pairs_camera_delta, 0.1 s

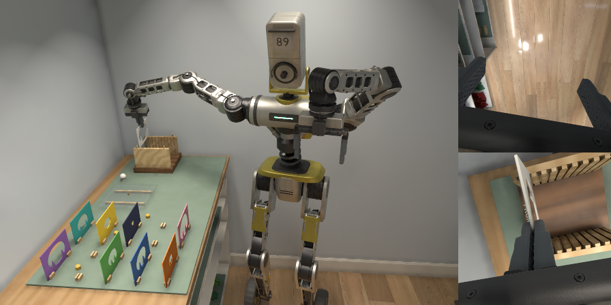R -452 -143 1868, 8 73 68, 99 1 -13, 2. L 246 10 994, 4 91 41, 93 12 -36, 110. Base. Camera 860, -4 -91 -41

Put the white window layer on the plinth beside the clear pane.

R: position x=+0 y=+5 z=+0 grip=-2 | L: position x=+0 y=+0 z=+0 | base forward=+0 left=+0 turn_left=+0.0
